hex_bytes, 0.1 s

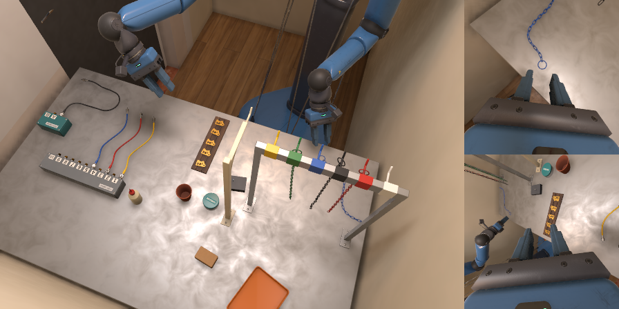R -203 840 654, 54 77 -35, -83 54 -10, 36. L 323 1060 600, 15 82 -55, -96 0 -26, 36. Base. Camera 1119, 0 89 46, 100 0 0

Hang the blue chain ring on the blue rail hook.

8008008008008008009EE8477FF8748008008009EF800800800
